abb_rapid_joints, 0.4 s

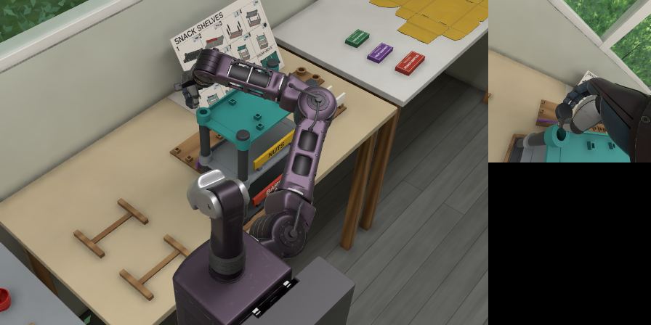R joints 132 62 -117 94 79 -73 52, 542 -351 370, 3 0 -100, 93 -36 3, 26, tips 13 19 104, 20 58 106, 5 57 106, -8 35 47, -18 36 42. Torso joints 686. Base. Camera -429 447 1405, 49 -50 -71, -71 -70 1
MoveAbsJ [131.5,62.4,-117.5,93.9,79.4,-73.4,51.6], vmax, fine, tool0;
g_MoveTo 25.5;
Set_thumb [12.5,19.3,104.2];
Set_index [20.2,57.5,105.6];
Set_middle [5.4,57.4,105.6];
Set_ring [-8.1,35.3,47.0];
Set_little [-18.5,35.6,42.4];
Set_torso [685.7];
Set_base [0.0,0.0,0.0];

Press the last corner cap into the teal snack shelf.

MoveAbsJ [134.2,69.5,-115.3,98.0,82.2,-74.3,41.1], vmax, fine, tool0;
g_MoveTo 11.0;
Set_thumb [13.9,34.7,100.1];
Set_index [19.0,49.0,103.6];
Set_middle [5.2,50.1,102.4];
Set_ring [-8.1,35.4,46.9];
Set_little [-18.2,35.6,42.4];
